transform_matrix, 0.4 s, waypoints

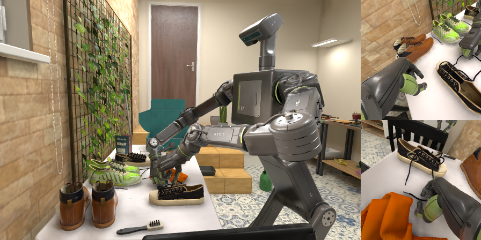R 399 -204 -4, -33 10 -94, 28 96 1, 7, tips 18 31 106, 18 63 108, 6 43 75, -10 40 66, -21 39 59. L 451 59 139, -10 -23 -97, -92 39 0, 5, tips 15 -32 125, 16 -61 126, 6 -43 74, -10 -40 66, -21 -39 60. Base. Camera 643 811 467, -29 -95 -13, -96 29 2
right matrix: -0.903 0.277 -0.329 0.399 0.258 0.961 0.101 -0.204 0.344 0.006 -0.939 -0.004; gripper: 0.007; thumb: 0.018 0.031 0.106; index: 0.018 0.063 0.108; middle: 0.006 0.043 0.075; ring: -0.010 0.040 0.066; little: -0.021 0.039 0.059
left matrix: -0.380 -0.919 -0.100 0.451 -0.890 0.393 -0.231 0.059 0.252 0.001 -0.968 0.139; gripper: 0.005; thumb: 0.015 -0.032 0.125; index: 0.016 -0.061 0.126; middle: 0.006 -0.043 0.074; ring: -0.010 -0.040 0.066; little: -0.021 -0.039 0.060
base: 0.000 0.000 0.000

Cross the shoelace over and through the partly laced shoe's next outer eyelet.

right matrix: -0.903 0.276 -0.328 0.398 0.258 0.961 0.099 -0.204 0.342 0.005 -0.940 -0.007; gripper: 0.001; thumb: 0.017 0.035 0.107; index: 0.018 0.058 0.108
left matrix: -0.380 -0.919 -0.100 0.451 -0.890 0.393 -0.232 0.059 0.253 0.000 -0.968 0.139; thumb: 0.015 -0.032 0.124; index: 0.016 -0.061 0.125; little: -0.021 -0.039 0.059
